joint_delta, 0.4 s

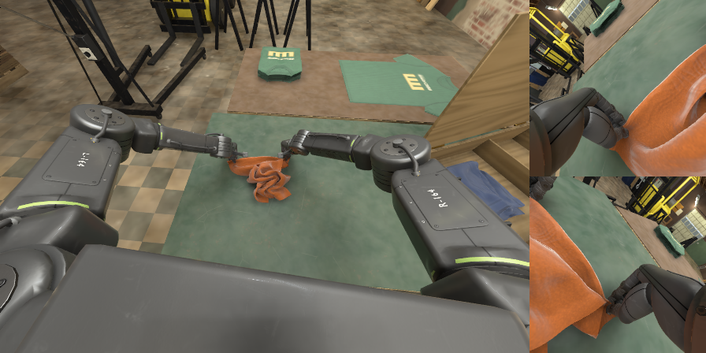R joints 75 8 -118 55 65 -27 48, 624 -12 13, -3 -1 -100, 91 42 -3, 0, tips 13 26 104, 18 39 104, 4 38 105, -10 38 102, -23 39 92. L joints 80 35 -124 83 37 -42 95, 581 209 13, -3 -1 -100, -99 -14 4, 0, tips 12 -26 103, 18 -38 104, 3 -37 105, -10 -38 102, -23 -70 92. Torso joints 762. Base. Head 8 58. Camera 120 10 638, 53 7 -85, 14 -99 0

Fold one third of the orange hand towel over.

R522520505546480482527499t507546470i496475484m501486491r500500500l500500500 L520513502523513489488500t507456472i496523485m502513492r500499500l500500500 B500500500
